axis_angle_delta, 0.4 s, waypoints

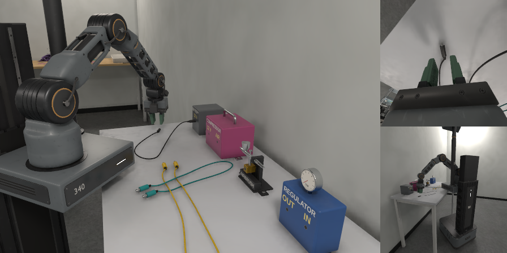R 51 559 59, -3 14 -99, 96 26 1, 29. Base. Camera 710 -530 469, -39 86 -33, 91 42 0

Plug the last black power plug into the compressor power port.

position: 0.0 0.0 -4.2
base: 0.0 0.0 0.0
